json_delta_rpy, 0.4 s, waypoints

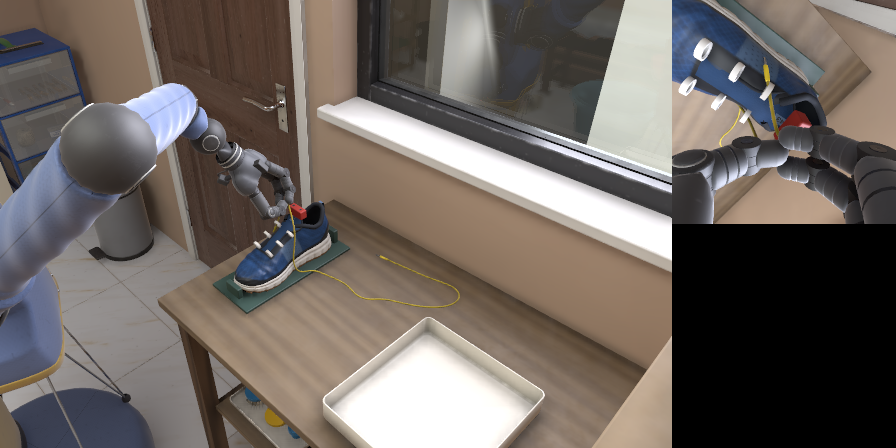R 739 -158 182, 59 -5 -81, 54 76 35, 0, tips 0 -8 159, 15 4 160, -15 4 161. Base. Camera 374 -1256 961, 33 74 -59, 91 -42 -2

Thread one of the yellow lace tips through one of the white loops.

{"arm": {"position": {"x": -8.0, "y": -1.8, "z": -8.5}, "rotation": {"roll": 0.0, "pitch": 0.1, "yaw": 0.0}, "thumb": {"thumb_x": 0.0, "thumb_y": 7.2, "thumb_z": -4.6}, "index": {"index_x": 0.0, "index_y": -5.1, "index_z": -3.2}, "middle": {"middle_x": 0.0, "middle_y": -7.0, "middle_z": -3.8}}, "base": {"forward": 0.0, "left": -0.1, "turn_left": 0.0}}
